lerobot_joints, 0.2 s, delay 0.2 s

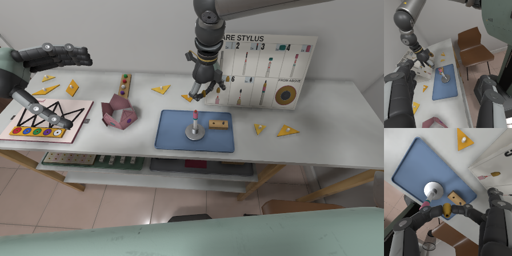R joints 121 14 -124 92 -62 29 -144, 562 -78 164, 0 1 -100, 64 -77 0, 12, tips 0 -17 128, 23 83 143, 0 12 130, -23 86 142. L joints 26 81 -2 119 -59 58 127, 406 223 362, -4 -93 -36, -90 19 -40, 126, tips 0 76 145, 23 -74 147, 0 -74 147, -23 -74 147. Torso joints 669. Camera 126 -3 604, 56 -4 -83, -7 -100 0
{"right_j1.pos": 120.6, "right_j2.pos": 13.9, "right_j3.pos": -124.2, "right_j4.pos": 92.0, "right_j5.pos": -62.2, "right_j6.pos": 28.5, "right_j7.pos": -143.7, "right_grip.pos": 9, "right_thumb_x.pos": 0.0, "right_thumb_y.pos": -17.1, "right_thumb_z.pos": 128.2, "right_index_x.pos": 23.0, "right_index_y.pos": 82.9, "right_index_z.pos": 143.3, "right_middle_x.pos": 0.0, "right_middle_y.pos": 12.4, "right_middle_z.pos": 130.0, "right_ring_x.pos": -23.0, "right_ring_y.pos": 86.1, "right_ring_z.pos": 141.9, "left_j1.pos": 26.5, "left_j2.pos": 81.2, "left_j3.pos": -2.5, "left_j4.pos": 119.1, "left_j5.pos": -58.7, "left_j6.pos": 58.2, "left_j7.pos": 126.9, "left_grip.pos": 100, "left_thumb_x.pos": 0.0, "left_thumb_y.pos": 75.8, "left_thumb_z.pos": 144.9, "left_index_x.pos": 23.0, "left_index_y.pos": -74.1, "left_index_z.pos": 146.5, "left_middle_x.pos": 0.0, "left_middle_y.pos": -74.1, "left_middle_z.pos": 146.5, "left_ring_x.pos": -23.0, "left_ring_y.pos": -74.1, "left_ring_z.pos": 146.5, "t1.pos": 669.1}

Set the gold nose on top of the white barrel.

{"right_j1.pos": 123.1, "right_j2.pos": 13.7, "right_j3.pos": -121.8, "right_j4.pos": 102.9, "right_j5.pos": -60.0, "right_j6.pos": 26.5, "right_j7.pos": -150.9, "right_grip.pos": 0, "right_thumb_x.pos": 0.0, "right_thumb_y.pos": -12.7, "right_thumb_z.pos": 126.2, "right_index_x.pos": 23.0, "right_index_y.pos": 81.9, "right_index_z.pos": 143.3, "right_middle_x.pos": 0.0, "right_middle_y.pos": 5.6, "right_middle_z.pos": 126.6, "right_ring_x.pos": -23.0, "right_ring_y.pos": 88.6, "right_ring_z.pos": 140.2, "left_j1.pos": 27.0, "left_j2.pos": 81.2, "left_j3.pos": -3.1, "left_j4.pos": 119.0, "left_j5.pos": -58.8, "left_j6.pos": 58.1, "left_j7.pos": 126.9, "left_grip.pos": 100, "left_thumb_x.pos": 0.0, "left_thumb_y.pos": 75.8, "left_thumb_z.pos": 144.9, "left_index_x.pos": 23.0, "left_index_y.pos": -74.1, "left_index_z.pos": 146.5, "left_middle_x.pos": 0.0, "left_middle_y.pos": -74.1, "left_middle_z.pos": 146.5, "left_ring_x.pos": -23.0, "left_ring_y.pos": -74.1, "left_ring_z.pos": 146.5, "t1.pos": 669.0}
